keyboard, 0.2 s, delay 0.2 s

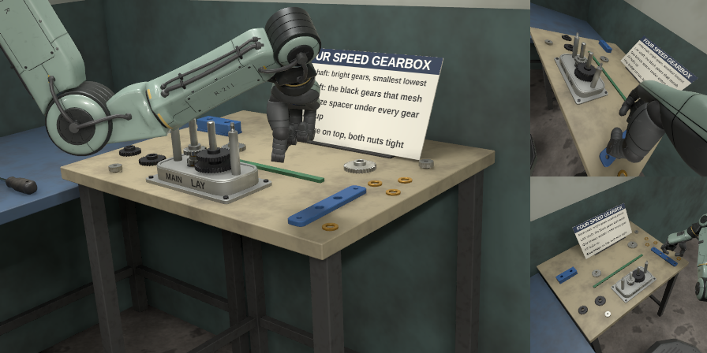R 5 386 1242, -13 99 3, 18 -1 98, 16, tips 22 32 128, 23 82 130, 8 52 89, -13 49 79. Base. Camera 494, -2 32 95, 100 6 0

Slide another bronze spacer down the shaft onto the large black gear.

> d26 f18 s32
